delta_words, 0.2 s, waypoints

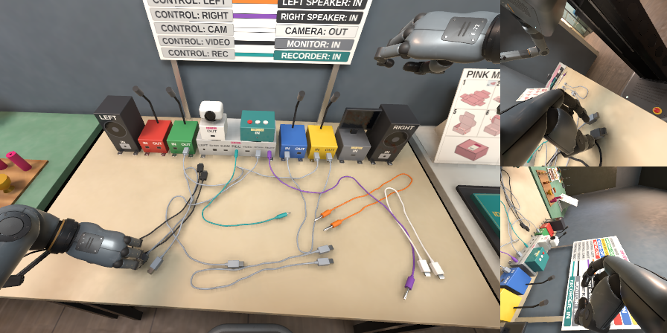R 279 205 425, 4 68 73, -92 -26 30, 8, tips 17 29 107, 25 64 108, 6 44 75, -13 41 66. L -279 548 180, 17 95 25, -96 10 25, 12, tips 16 -27 124, 25 -66 125, 6 -43 75, -13 -40 66. Base. Head 0 50. Camera 599, 0 77 64, 100 0 0

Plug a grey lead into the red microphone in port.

R right 0 open 1t500500500i500500501m500500500r500500499 L left 1 up 1 away 1 tipaway 0t501500499i500500500m500500499r500500500 B500500500
